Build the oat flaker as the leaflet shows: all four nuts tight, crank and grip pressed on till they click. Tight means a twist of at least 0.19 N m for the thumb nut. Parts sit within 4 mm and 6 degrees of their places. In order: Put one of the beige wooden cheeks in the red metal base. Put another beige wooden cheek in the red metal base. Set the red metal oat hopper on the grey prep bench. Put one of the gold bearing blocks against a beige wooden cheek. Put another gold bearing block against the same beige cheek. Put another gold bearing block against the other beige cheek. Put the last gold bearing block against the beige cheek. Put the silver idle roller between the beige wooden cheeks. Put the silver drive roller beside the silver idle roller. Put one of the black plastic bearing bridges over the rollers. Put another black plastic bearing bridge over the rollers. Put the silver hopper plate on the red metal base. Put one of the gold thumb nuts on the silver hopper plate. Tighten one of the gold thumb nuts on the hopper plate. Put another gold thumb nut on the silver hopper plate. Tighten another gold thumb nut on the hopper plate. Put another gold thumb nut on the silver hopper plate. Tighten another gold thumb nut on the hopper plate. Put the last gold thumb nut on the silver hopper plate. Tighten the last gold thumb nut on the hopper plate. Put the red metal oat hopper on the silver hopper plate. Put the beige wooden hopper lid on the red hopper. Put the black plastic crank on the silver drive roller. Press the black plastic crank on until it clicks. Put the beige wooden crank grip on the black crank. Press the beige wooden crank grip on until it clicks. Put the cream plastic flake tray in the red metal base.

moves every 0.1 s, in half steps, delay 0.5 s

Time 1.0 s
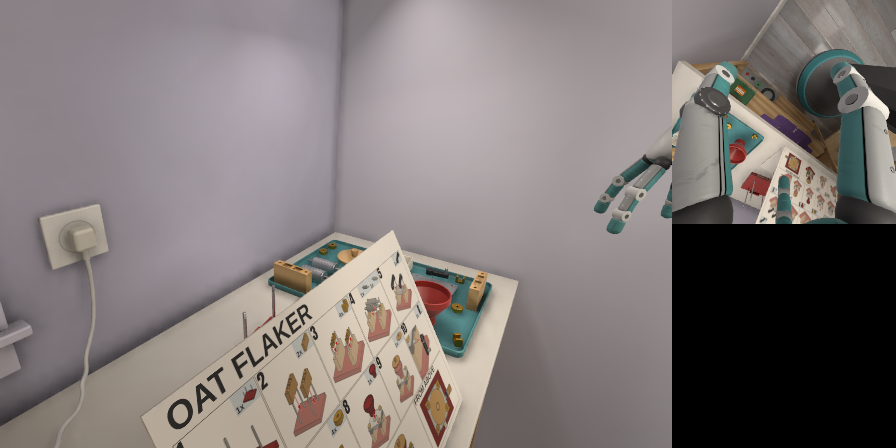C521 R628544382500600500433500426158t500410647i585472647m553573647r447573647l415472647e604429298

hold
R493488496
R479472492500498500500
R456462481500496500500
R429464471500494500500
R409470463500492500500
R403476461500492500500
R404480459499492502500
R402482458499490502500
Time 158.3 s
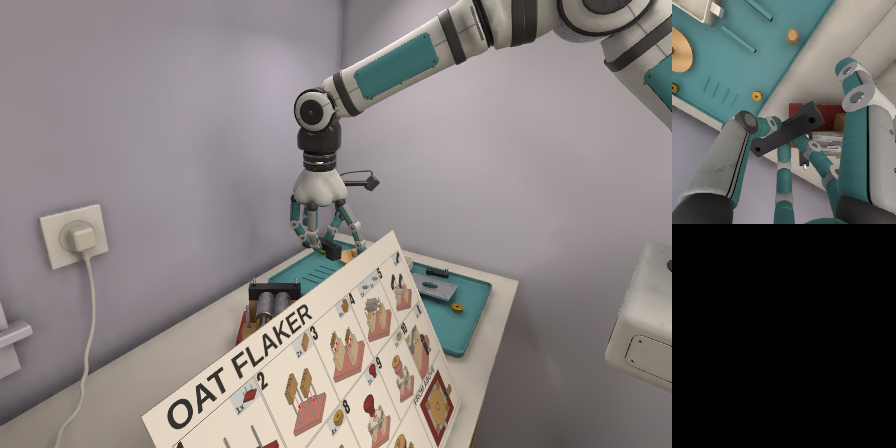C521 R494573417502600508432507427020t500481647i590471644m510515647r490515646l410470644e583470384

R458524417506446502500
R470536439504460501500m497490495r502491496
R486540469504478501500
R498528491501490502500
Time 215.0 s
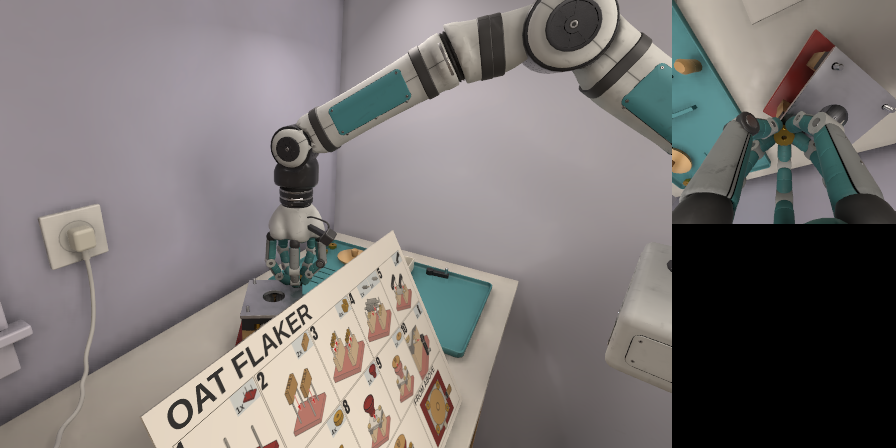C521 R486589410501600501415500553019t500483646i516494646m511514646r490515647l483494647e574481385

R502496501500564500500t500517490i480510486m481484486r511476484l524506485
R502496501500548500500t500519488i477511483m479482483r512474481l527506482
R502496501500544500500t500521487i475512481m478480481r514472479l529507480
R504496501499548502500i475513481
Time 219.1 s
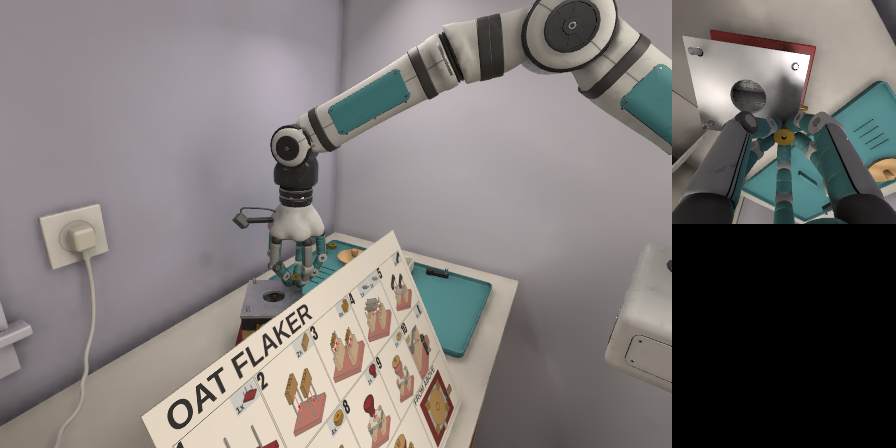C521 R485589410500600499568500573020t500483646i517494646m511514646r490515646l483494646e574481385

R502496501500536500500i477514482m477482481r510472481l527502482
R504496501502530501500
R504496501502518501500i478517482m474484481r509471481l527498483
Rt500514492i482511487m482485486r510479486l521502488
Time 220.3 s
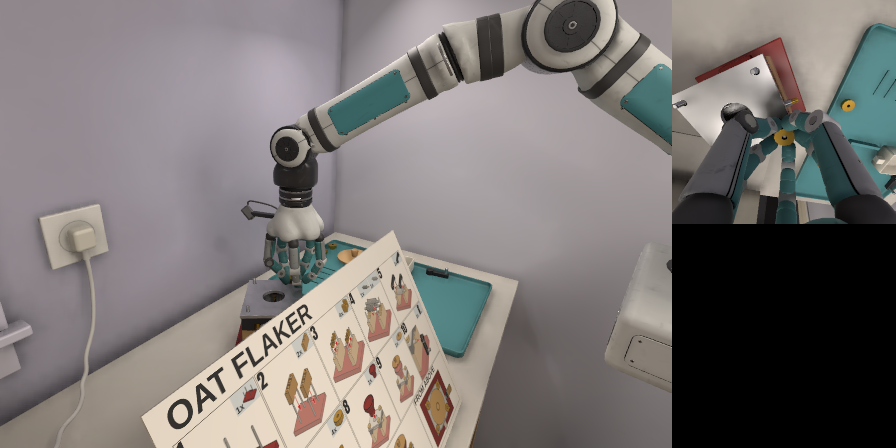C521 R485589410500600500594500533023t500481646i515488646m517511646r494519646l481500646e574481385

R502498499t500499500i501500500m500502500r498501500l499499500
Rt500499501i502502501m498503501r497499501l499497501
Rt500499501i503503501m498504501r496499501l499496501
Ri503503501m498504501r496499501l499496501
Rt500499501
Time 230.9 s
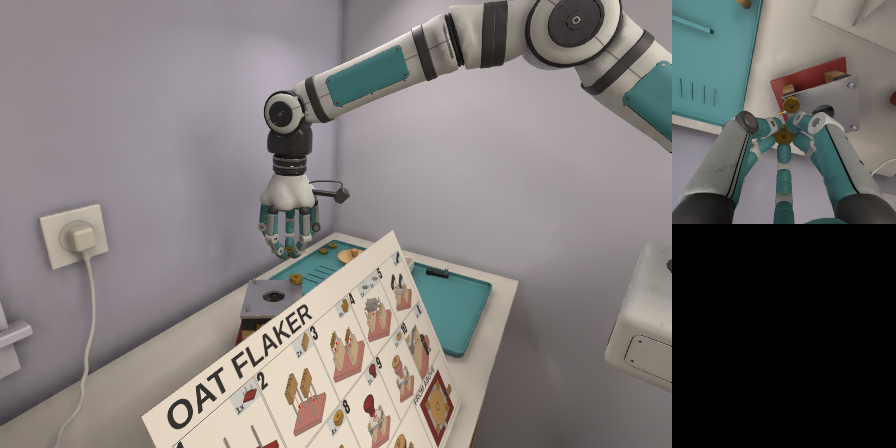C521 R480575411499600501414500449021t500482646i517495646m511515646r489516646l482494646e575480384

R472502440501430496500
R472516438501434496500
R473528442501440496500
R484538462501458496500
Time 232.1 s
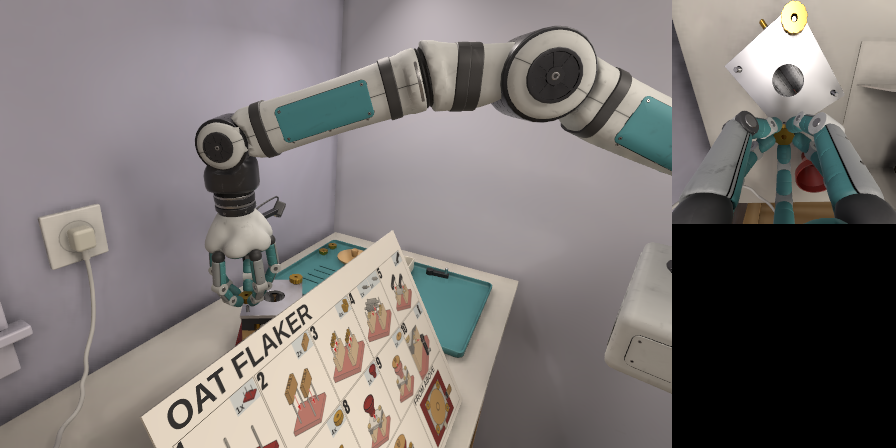C521 R467584385505600505509505401021t500483646i517495646m511515646r489516645l482494646e563496373

R504500501498500501500
R504500501498500501500
R504502501
R504504499i490503495m493491494r508491494l511505494
R504506499
R502508499
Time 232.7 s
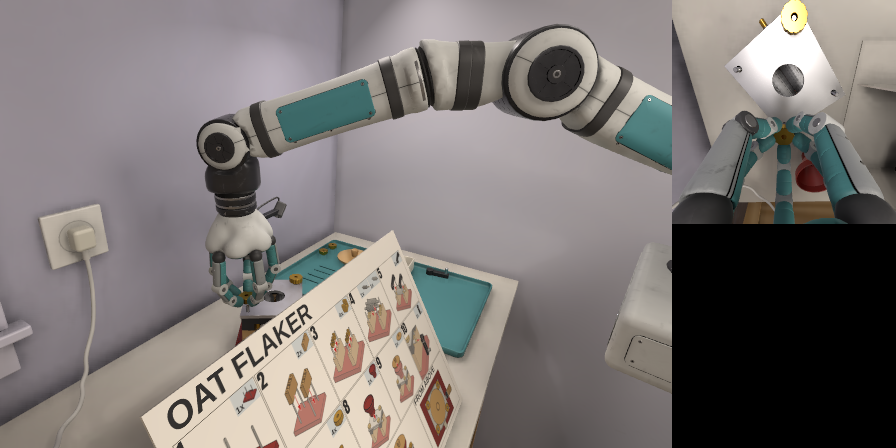C521 R468584385504600504509504400021t500483646i517495646m511515646r489516645l482494646e564495373

R502508501
R504506501
R504504501
R504502501
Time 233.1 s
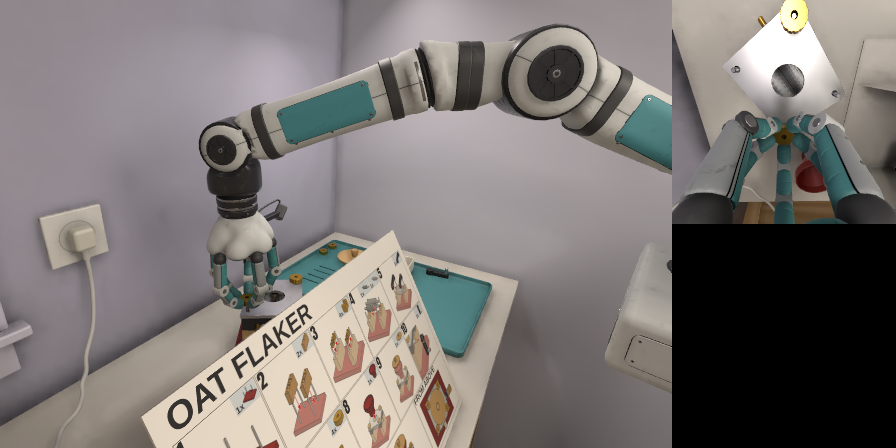C521 R468586385504600504509504400021t500483646i517495646m511515646r489516645l482495646e564495373

hold
hold
Rt500504498i495502497m496495497r504495497l506502497
Rt500499500i499500500m500499500r500499500l501500500
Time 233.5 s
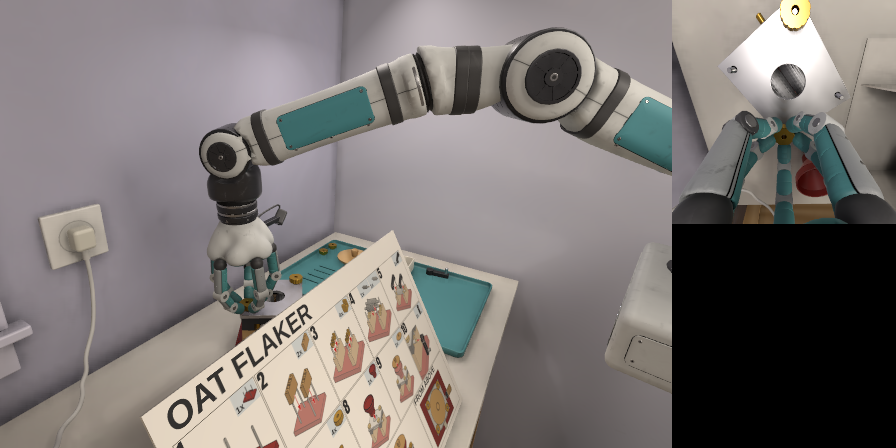C521 R468587385504600504509504400021t500483646i517495646m511515646r489516645l482495646e563496373

Ri501500500m500501500r500501500l499500500
Rt500499500m500501500r500501500
Rt500499500i501500500m500501500r500501500l499500500
Rt500499500i501499500m501501500r499501500
Rt500497500i503499500m502502500r498502500l497499500
Rm502502499r498502499l497499499
Rl498499500
R502496499t500498500i502499500m500501500r499501500
Rt500498500r500500501
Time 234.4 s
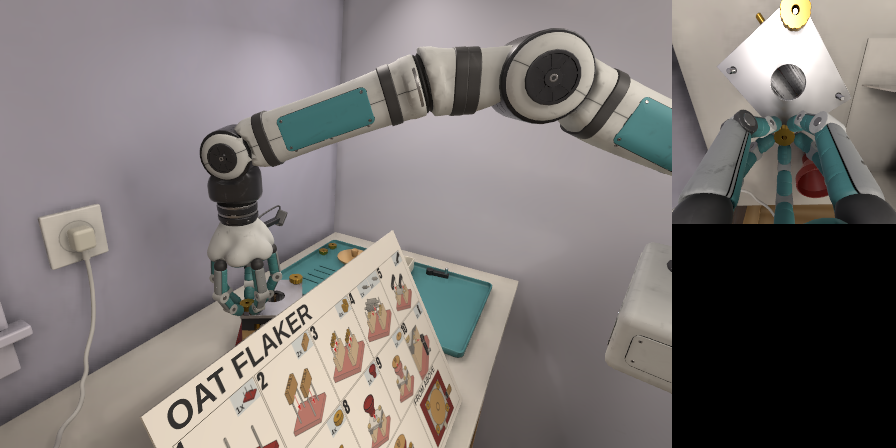C521 R468588385504600504509504400026t500480646i519494646m513517646r487518646l480494646e563496373

Rm500500501r500499501
Rl500499500
hold
hold
Rl499500500
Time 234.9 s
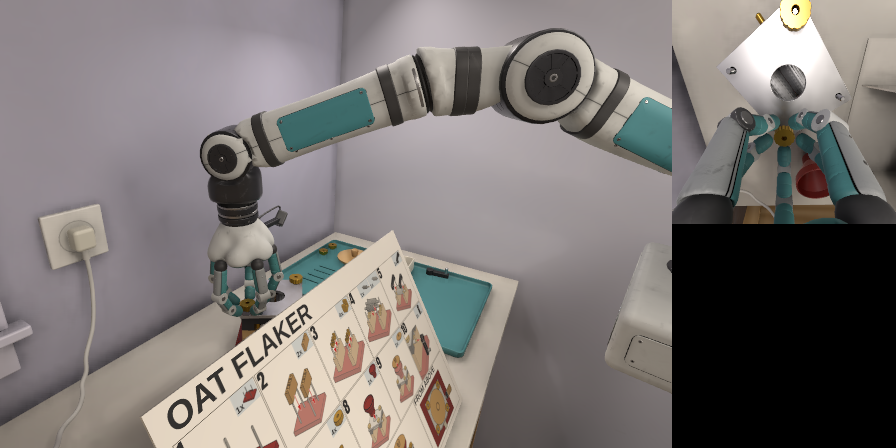C521 R468588385504600504509504400032t500477646i522493646m514519646r486520646l478493646e563496373

hold
hold
R504496501
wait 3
R504486499498492499500
R504476499498482499500
R502478501498466501500
R502490499496448501500
R502494501496438501500
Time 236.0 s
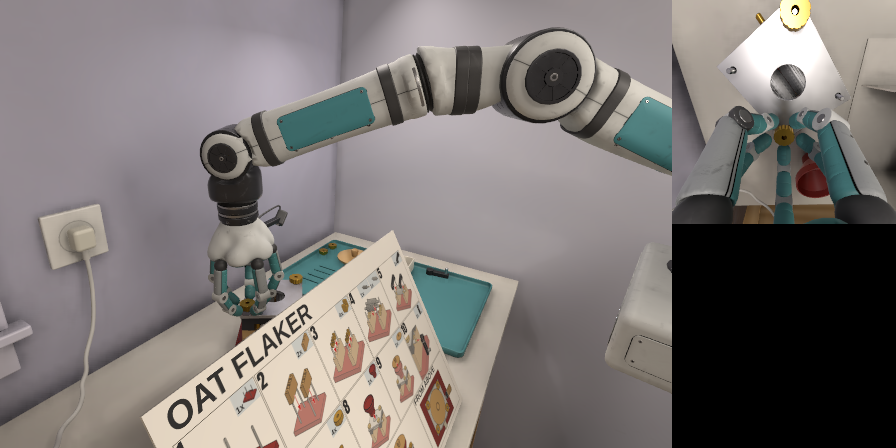C521 R468587385504600504509504400032t500476646i522493646m514519647r486519646l477493646e563496373

R502494501496436501500
R504494499496436501500
R504494499498434501500
R502494499497438503500
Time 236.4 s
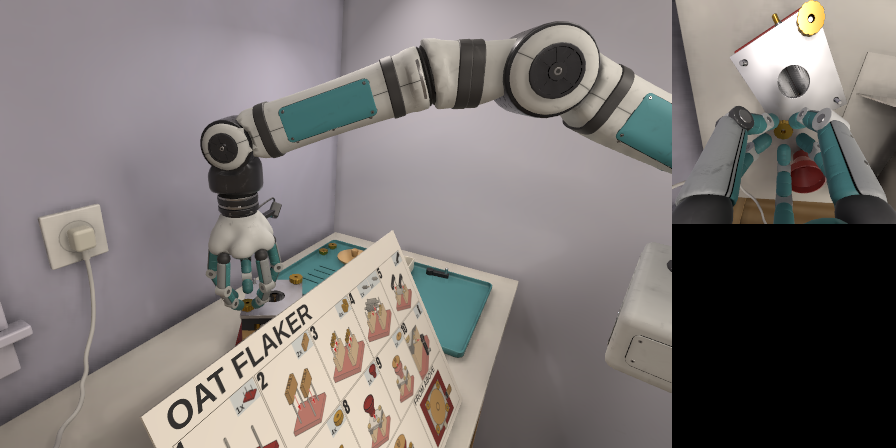C521 R468584385503600503533501406032t500476646i522493646m514519647r486519646l477493646e564494373

R502496499497444503500
R504500501498458501500
R504502501500472500500
R502502499500486500500
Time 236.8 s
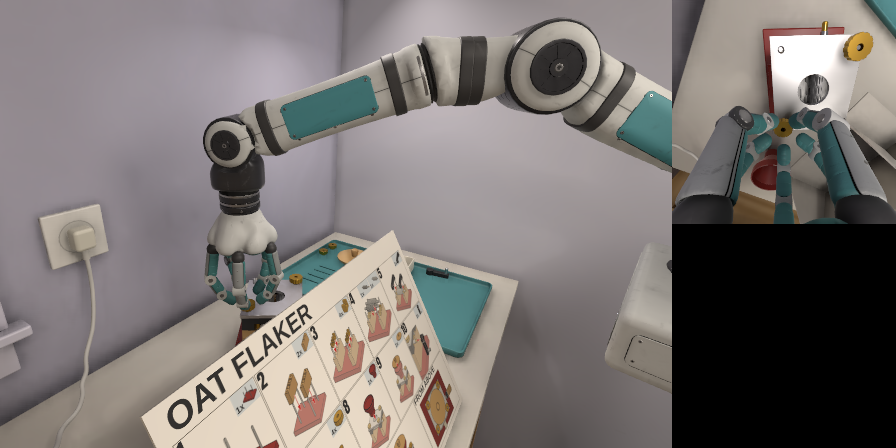C521 R468583385501600501577500436032t500476646i522493646m514519647r486519646l477493646e565493374

R502500499
hold
hold
R502510501499496502500t500501500i499500500m499499500r501499500l501500500
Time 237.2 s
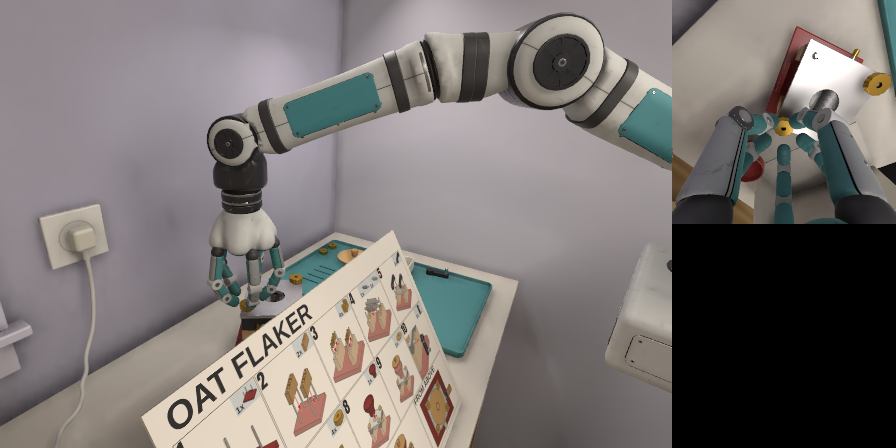C521 R468584385501600500591499458032t500476646i522493646m514519647r486519646l477493646e565492374

R502522501499490502500t500504500i496501500m497496500r503497500l504501500
R504518501
Rt500504500i495501500m497496500r503496500l504501500
Rt500504500i495502500m497496500r502496500l504502500
R504496499500506500500t500499500i495502500m500499500r499500500l504502500
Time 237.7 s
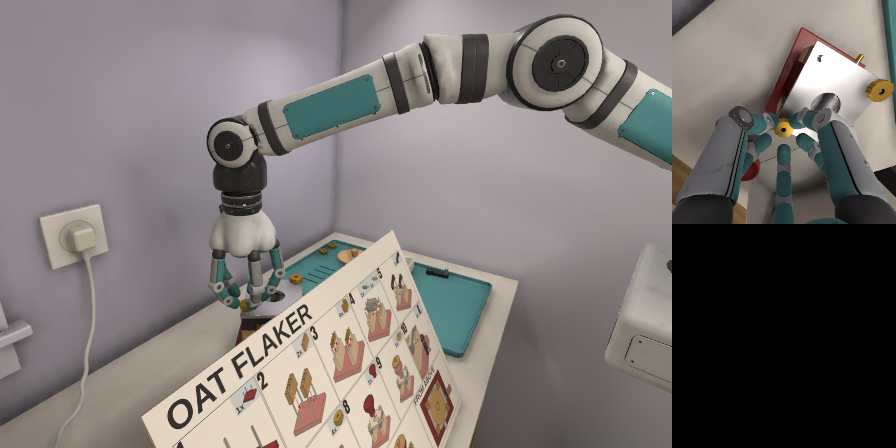C521 R468585385500600500592500461031t500477646i522493646m514519647r486519646l477493646e565493374

R502498499500532500500t500502499i497501498m498497498r502497498l503501498
R502498499500564500500t500505497i493503495m495493495r505494496l507502496
R504498499500588500500t500509496i488504493m492489493r507490494l511503494
R502496501499602502500i488505493m491490493r507490494l512503494
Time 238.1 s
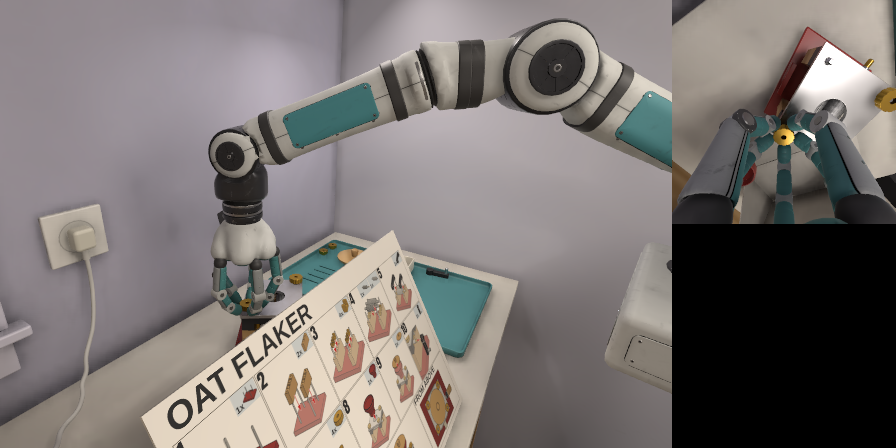C521 R468588385500600500593500465024t500480647i519494647m512516647r488516647l480493647e565493374

R502496501500606500500t500508496
R502496501500606500500
R502496501502606501500r506490494l511502494
R502496499502606501500
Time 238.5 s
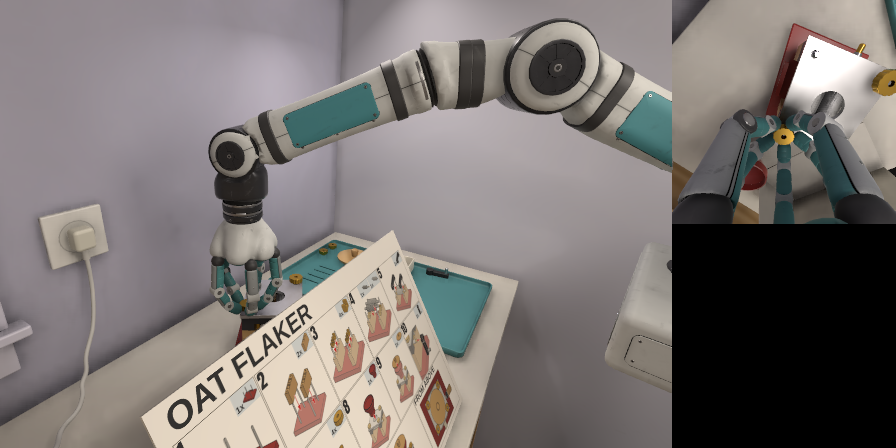C521 R468588385500600500577500437022t500481646i517494647m512515647r489516646l481495646e565493374

R502496501500606500500
R502496501500606500500
R504496501500606500500
R504496501500606500500
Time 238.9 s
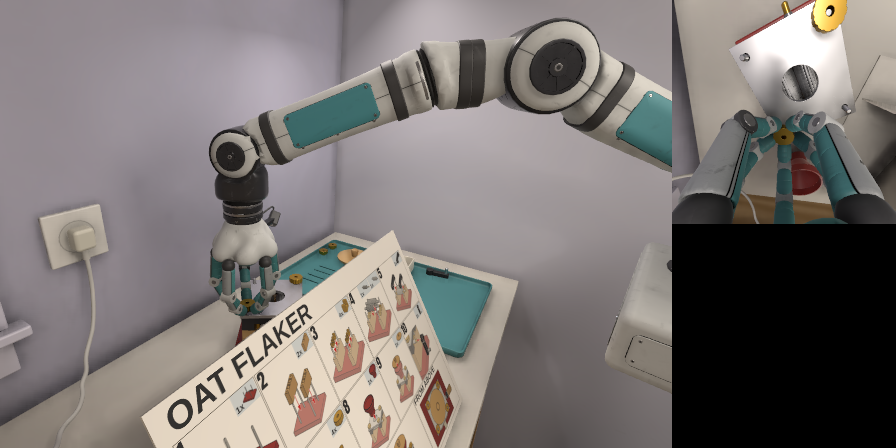C521 R468588385500600500511500401021t500482646i517494646m511514646r490515646l482495646e565493374

R504496501499606502500
R504496501500606500500
R504496501500606500500
R504496501500608500500
